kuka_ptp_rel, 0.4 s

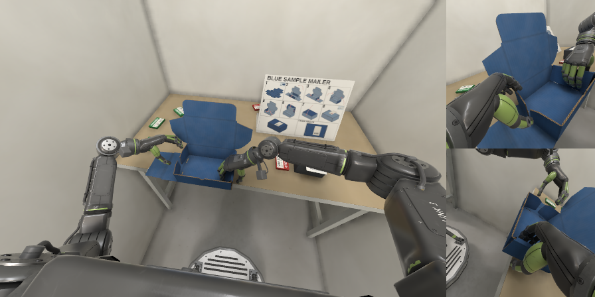R joints 73 30 -96 95 99 -41 -29, 414 15 34, -11 7 -99, 9 99 6, 47, tips 15 16 125, 21 78 125, 4 79 126, -13 79 122, -27 80 109. L joints 11 27 15 98 79 -79 -23, 472 262 95, 4 -58 -81, -85 41 -33, 70, tips 15 -4 124, 19 -86 126, 5 -93 126, -12 -90 122, -27 -91 108. Torso joints 419. Base. Head 7 49. Camera 100 10 585, 65 8 -75, 12 -99 0

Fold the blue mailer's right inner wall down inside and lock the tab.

R: PTP_REL {A1 0.24, A2 -1.49, A3 -1.34, A4 -0.55, A5 -2.52, A6 0.08, A7 3.08}
R: GRIP(44.4)
R: SET_index({index_x 0.0, index_y -1.2, index_z 0.0})
R: SET_middle({middle_x 0.0, middle_y -1.1, middle_z -1.0})
R: SET_ring({ring_x 0.6, ring_y -1.5, ring_z -1.0})
L: PTP_REL {A1 4.65, A2 1.88, A3 -9.99, A4 9.91, A5 -13.22, A6 -3.59, A7 8.91}
L: GRIP(70.6)
L: SET_index({index_x 0.7, index_y -2.6, index_z 0.0})
L: SET_middle({middle_x -0.6, middle_y 1.7, middle_z 0.0})
